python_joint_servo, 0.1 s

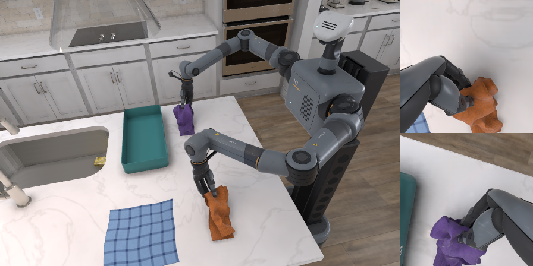R joints 71 86 -81 93 108 -65 133, 607 -373 73, 32 70 -64, -26 -59 -77, 5, tips 15 28 125, 24 48 124, 6 51 126, -13 49 121. L joints 72 50 -71 87 80 -97 -21, 582 235 68, -25 73 -64, -20 61 77, 6, tips 15 -35 123, 25 -58 123, 6 -59 125, -13 -53 122. Torso joints 692. Base. Camera 714 809 899, -12 -74 -66, -98 20 -5
right.servo_j([1.238, 1.493, -1.410, 1.630, 1.888, -1.143, 2.323])
right.gripper.move(0.005)
right.move_thumb(0.015, 0.028, 0.125)
right.move_index(0.024, 0.048, 0.124)
right.move_middle(0.006, 0.051, 0.126)
right.move_ring(-0.013, 0.049, 0.121)
left.servo_j([1.251, 0.870, -1.236, 1.512, 1.403, -1.695, -0.368])
left.gripper.move(0.006)
left.move_thumb(0.015, -0.035, 0.123)
left.move_index(0.025, -0.058, 0.123)
left.move_middle(0.006, -0.059, 0.125)
left.move_ring(-0.013, -0.053, 0.122)
torso.move(0.692)
base.move(0.000, 0.000, 0.000)

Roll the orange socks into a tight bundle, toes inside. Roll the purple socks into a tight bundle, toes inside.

right.servo_j([1.192, 1.519, -1.415, 1.617, 1.898, -1.110, 2.264])
right.gripper.move(0.000)
right.move_thumb(0.021, 0.069, 0.107)
right.move_index(0.022, 0.029, 0.115)
right.move_middle(0.006, 0.037, 0.119)
right.move_ring(-0.012, 0.048, 0.121)
left.servo_j([1.253, 0.783, -1.254, 1.438, 1.378, -1.674, -0.358])
left.gripper.move(0.000)
left.move_thumb(0.021, -0.068, 0.108)
left.move_index(0.024, -0.043, 0.117)
left.move_middle(0.006, -0.046, 0.119)
left.move_ring(-0.013, -0.052, 0.121)
base.move(0.000, 0.000, -0.001)
